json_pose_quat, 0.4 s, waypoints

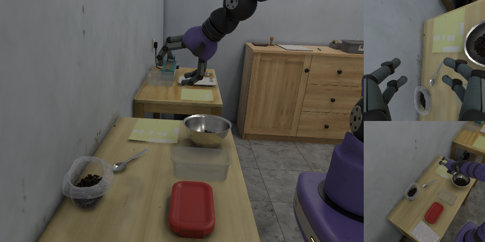R 466 -311 267, 59 -38 -71, -79 -8 -61, 76, tips 18 -50 147, 18 42 144, -18 42 144, -18 -42 144. Camera 416 533 451, 2 -93 -37, -100 -4 4
{"arm": {"position": [0.466, -0.311, 0.267], "rotation": [0.093, -0.635, 0.673, -0.368], "gripper": 0.076, "thumb": [0.018, -0.050, 0.147], "index": [0.018, 0.042, 0.144], "middle": [-0.018, 0.042, 0.144], "ring": [-0.018, -0.042, 0.144]}}

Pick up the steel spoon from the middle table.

{"arm": {"position": [0.513, -0.302, 0.183], "rotation": [0.168, -0.587, 0.718, -0.334], "gripper": 0.046, "thumb": [0.018, -0.036, 0.136], "index": [0.018, 0.023, 0.131], "middle": [-0.018, 0.023, 0.131], "ring": [-0.018, -0.023, 0.131]}}
